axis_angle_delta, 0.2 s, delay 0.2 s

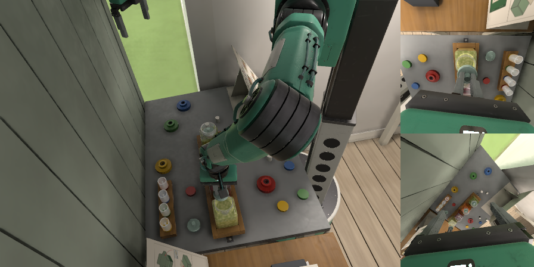R 593 186 613, 0 0 -100, -20 -98 0, 110. L 244 515 219, 1 1 -100, 97 26 1, 15. Base. Camera 63 952 1062, 29 -59 -75, -95 -30 -13

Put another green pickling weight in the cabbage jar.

right position: 0.0 0.1 -0.1; rotation: -0.93 0.18 0.33 0.1
left position: -0.4 0.5 -1.9; rotation: 0.63 0.73 -0.27 0.1; gripper: 0.8
base: 0.0 0.0 0.0
